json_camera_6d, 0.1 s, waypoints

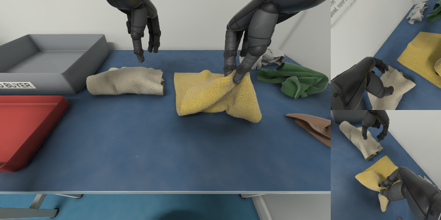R 136 -72 230, 1 81 59, -27 -56 78, 0, tips 16 35 125, 24 49 125, 6 50 125, -10 43 56, -22 42 51. L -48 -156 311, 0 66 75, -38 69 -61, 49, tips 15 -15 124, 24 -78 126, 6 -78 125, -10 -40 66, -21 -39 59. Base. Head 0 20. Camera 1033, 0 -66 -75
{"right": {"position": [0.136, -0.072, 0.230], "rotation": [-0.964, 0.161, -0.213, -0.267, -0.563, 0.782], "gripper": 0.000, "thumb": [0.016, 0.035, 0.125], "index": [0.024, 0.049, 0.125], "middle": [0.006, 0.050, 0.125], "ring": [-0.010, 0.043, 0.056], "little": [-0.022, 0.042, 0.051]}, "left": {"position": [-0.048, -0.156, 0.311], "rotation": [0.925, 0.286, -0.249, -0.379, 0.693, -0.614], "gripper": 0.049, "thumb": [0.015, -0.015, 0.124], "index": [0.024, -0.078, 0.126], "middle": [0.006, -0.078, 0.125], "ring": [-0.010, -0.040, 0.066], "little": [-0.021, -0.039, 0.059]}, "base": [0.000, 0.000, 0.000], "head": [0.001, 0.348]}

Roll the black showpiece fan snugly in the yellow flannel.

{"right": {"position": [0.135, -0.054, 0.212], "rotation": [-0.942, 0.209, -0.262, -0.335, -0.584, 0.739], "gripper": 0.000, "thumb": [0.020, 0.073, 0.106], "index": [0.018, 0.031, 0.116], "middle": [0.005, 0.033, 0.115], "ring": [-0.011, 0.042, 0.056], "little": [-0.021, 0.041, 0.051]}, "left": {"position": [-0.047, -0.156, 0.311], "rotation": [0.928, 0.281, -0.244, -0.372, 0.695, -0.615], "gripper": 0.049, "thumb": [0.015, -0.015, 0.124], "index": [0.024, -0.078, 0.126], "middle": [0.006, -0.079, 0.125], "ring": [-0.010, -0.040, 0.065], "little": [-0.021, -0.039, 0.059]}, "base": [0.000, 0.000, 0.000], "head": [-0.009, 0.348]}
